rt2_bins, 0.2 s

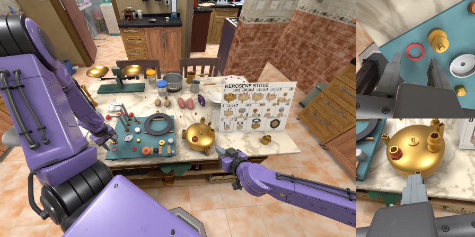R 451 26 163, 53 63 -57, 77 -64 0, 0. L 230 526 85, 0 -1 -100, 100 -9 0, 42. Base. Head 31 49. Camera 117 41 701, 56 34 -75, 51 -86 0

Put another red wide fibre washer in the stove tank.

0 128 128 128 128 128 128 255 128 128 128 128 128 128 141 128 128 128 128 128
